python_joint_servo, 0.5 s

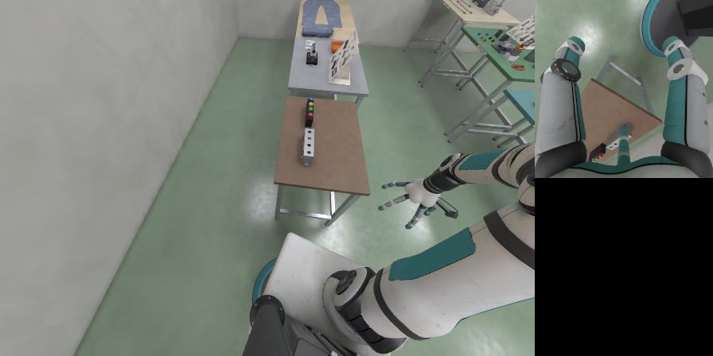R joints 20 18 119 0 43 -110, 481 -156 1127, 0 0 -100, 0 100 0, 158, tips 0 -90 147, 85 -28 147, 53 73 147, -53 73 147, -85 -28 147. Torso joints 860. Base. Camera 3 215 1791, 46 22 -86, 42 -91 0
arm.servo_j([0.357, 0.316, 2.083, -0.001, 0.743, -1.927])
arm.gripper.move(0.158)
arm.move_thumb(0.000, -0.090, 0.147)
arm.move_index(0.085, -0.028, 0.147)
arm.move_middle(0.053, 0.073, 0.147)
arm.move_ring(-0.053, 0.073, 0.147)
arm.move_little(-0.085, -0.028, 0.147)
torso.move(0.860)
base.move(0.000, 0.000, 0.000)

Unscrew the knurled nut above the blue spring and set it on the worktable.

base.move(-0.007, 0.045, -0.055)
